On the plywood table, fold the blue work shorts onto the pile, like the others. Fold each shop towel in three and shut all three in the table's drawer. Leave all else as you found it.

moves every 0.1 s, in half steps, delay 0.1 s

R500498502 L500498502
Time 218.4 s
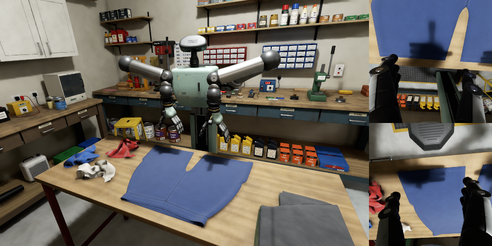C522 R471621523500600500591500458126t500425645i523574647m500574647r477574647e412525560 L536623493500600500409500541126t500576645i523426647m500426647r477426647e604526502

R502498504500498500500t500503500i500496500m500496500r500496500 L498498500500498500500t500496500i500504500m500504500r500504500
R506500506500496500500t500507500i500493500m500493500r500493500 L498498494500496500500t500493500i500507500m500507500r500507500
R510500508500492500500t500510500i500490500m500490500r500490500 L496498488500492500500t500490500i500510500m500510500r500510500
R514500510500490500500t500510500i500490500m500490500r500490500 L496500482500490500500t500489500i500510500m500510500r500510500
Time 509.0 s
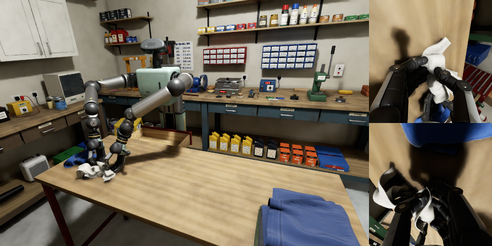C522 R366653488501595469543527586000t500491646i523502647m500509648r477503647e342561577 L395653471461583460442444440013t500516645i523486646m500486647r477486646e487555512

Rt500507497i500497499m500494498r500497499
Rt500511495i500496498m500490496r500495498
Rt500515493i500495497m500488495r500494497
Rt500514493
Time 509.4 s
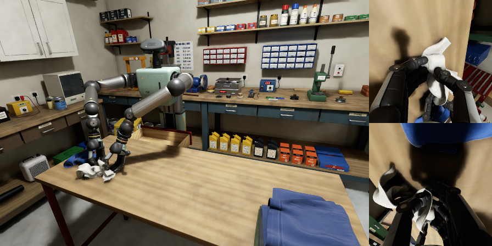C522 R366653488501595469543527586000t500493646i523498646m500509649r477499646e342561577 L395653471461583460442444440013t500516645i523486646m500486647r477486646e487555512

hold
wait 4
L500502502
R500498502500498500500 L500504502
L500504502498502500500
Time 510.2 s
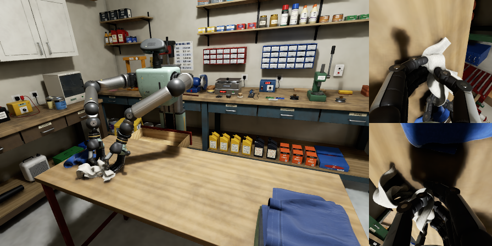C522 R366653488501595469543527586000t500495646i523495644m500510649r477496644e342561577 L395653471461583460442444440013t500516645i523486646m500486647r477486646e487555512

R502498504 L502500502
R504494508 L504498506500500500500
R504490512 L506498510
R506490518e494488504 L508498516
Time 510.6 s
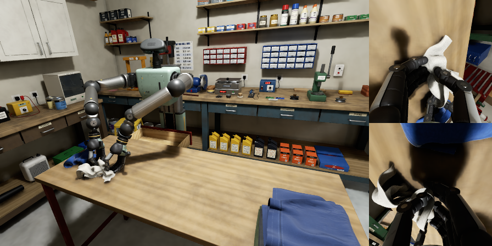C522 R367653488501595469543527586000t500495646i523495644m500510649r477495644e342560577 L395654472461583460442444441013t500516645i523486646m500486647r477486646e488555512

R510492522 L510498522
R512496528 L512498528
R515498532 L515498532
R515498534 L515498534
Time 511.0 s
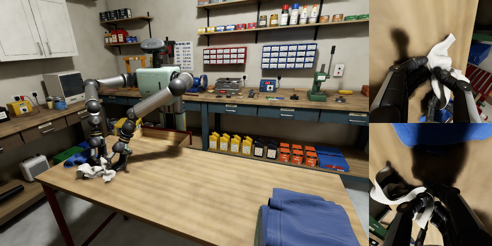C522 R368652493501595469543527586000t500495646i523495644m500510649r477495644e339558579 L397654476461583460442444441013t500516645i523486646m500486647r477486646e490555512

R515498534 L515498534
R515500534 L517498534
R515498534 L517498532
R515498534 L517498532
